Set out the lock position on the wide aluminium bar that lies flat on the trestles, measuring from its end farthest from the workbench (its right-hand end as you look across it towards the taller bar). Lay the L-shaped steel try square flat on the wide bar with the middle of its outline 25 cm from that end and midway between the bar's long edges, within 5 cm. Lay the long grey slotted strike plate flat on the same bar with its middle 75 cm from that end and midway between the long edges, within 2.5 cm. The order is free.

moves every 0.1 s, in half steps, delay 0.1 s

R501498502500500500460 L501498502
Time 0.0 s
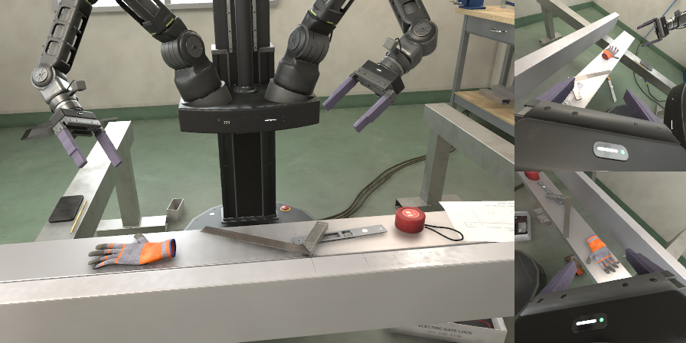C526 R401610493554565446463461416110e396503577 L545587502426561472454485587110e575498588

R515496501503498501460 L515508499499498498500
R540494498505496502460 L534522494497496497500
R564494493510496503500 L555538488496496495500
R582494491514498503464 L573550483496494495500
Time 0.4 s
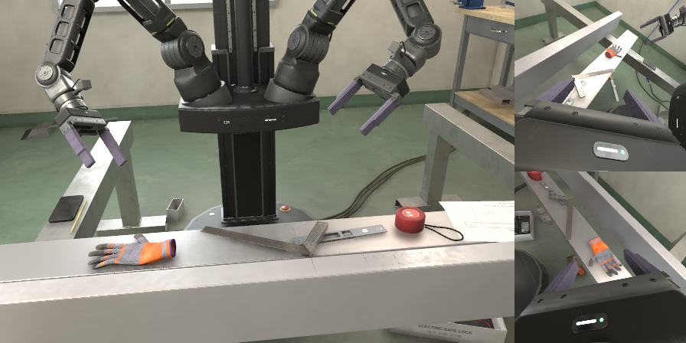C526 R407609493555567449465463414097e397502577 L550591500428562470452487587110e576499587

R595496490515500505500 L582558480495492493500
R599496491513502506500 L589560480495492491500
R601500490512506504500 L590562479495492491500
R600502488511512502500 L590562477495490491500
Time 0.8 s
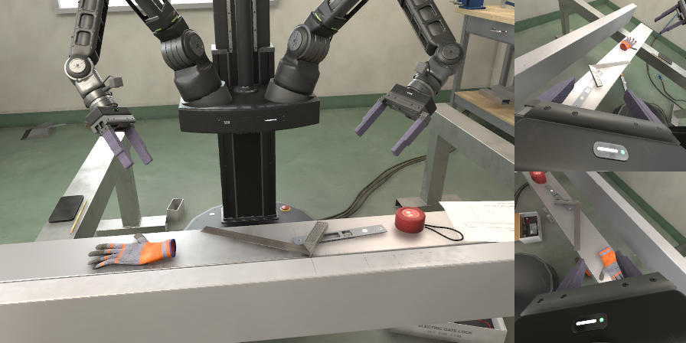C526 R428609490552574456465471411066e403498577 L569604496433565464447492585110e581506580

R601506486511516500500 L584558479495490491500
R601510486511520500500 L578554481495492491500
R599512486510524498500 L567546486497494493500
R599514484507526497500 L553536489498494494500
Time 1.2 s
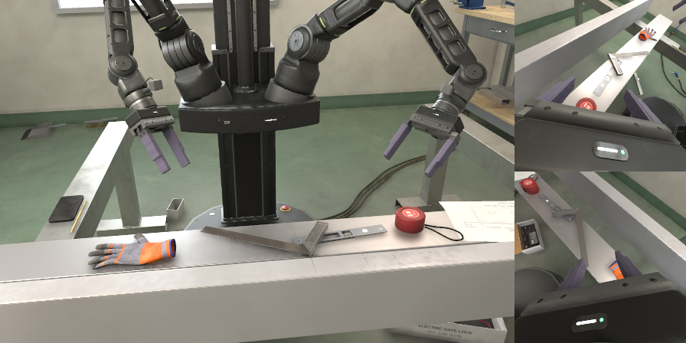C526 R450611486546578456453479414066e409497574 L587617491439567458442498582110e588517573

R594518484507530497500 L531520493
R593520487505534496500
R587520487502534495500 L501500502
R578520486502536495500e503540439
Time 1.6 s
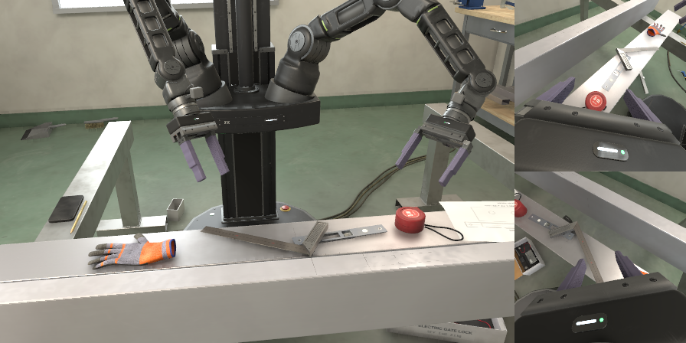C526 R472616483536579451434485427066e413499565 L593621489441568456440500580110e591523571

R575520485502536493500
R572520486500534494500
R563522487498534494500
R560522488498536494500
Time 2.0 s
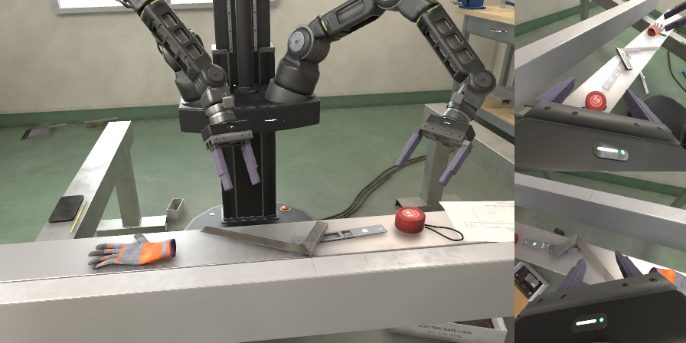C526 R488621480526578444416489447066e417508551 L593621489441568456440500580110e591523571

R558522489498536494500
R556522490498536494500
R554524490496536495500
R550524492494534496500
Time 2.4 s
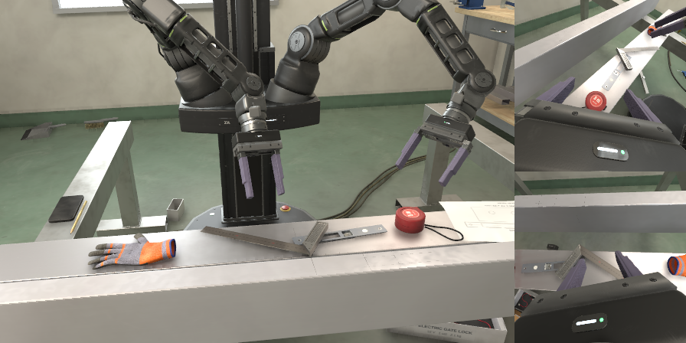C526 R501626477512577437404492472066e429518539 L593621489441568456440500580110e591522571

R548522493494534496500
R546522491494536496500
R545524494494536496500
R543524495494534496500
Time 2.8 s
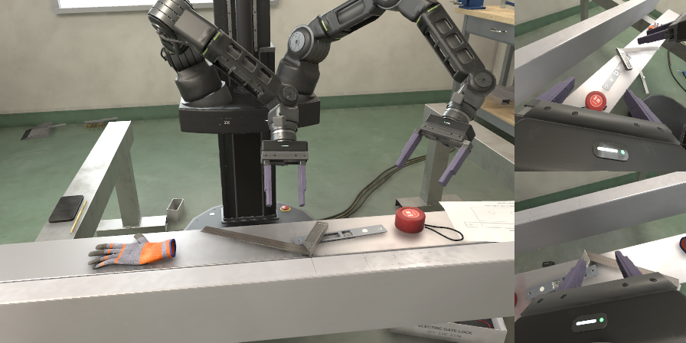C526 R513632475497574433400495499066e446529532 L593621490441568456440500580110e591522571

R542524493494534496500
R540524493494534496500e590542511
R539522496493532498500e594538523
R535518497493530498500e587538527
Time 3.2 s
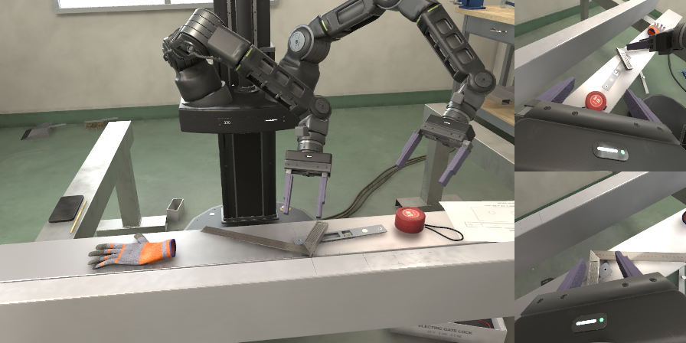C526 R522638473481572433403498526066e464540532 L593621489441568456440500580110e591522571

R527518498495526498500e577536529
R523512498496522500500e562532530
R515506499496514500500e540524521
R504502500
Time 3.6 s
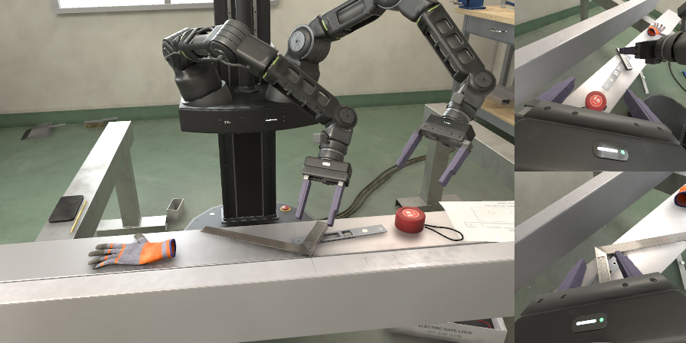C526 R528642472468570436410499544066e481548539 L593621490441568456440500580110e591522571

hold
hold
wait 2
L496496501
R497496503
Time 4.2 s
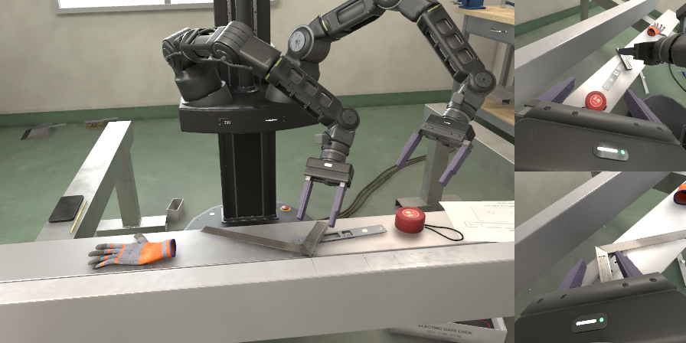C526 R529642472468569435410500544066e483549540 L593621490441568456440500580110e591522571

hold
L499496503
R498498501
hold
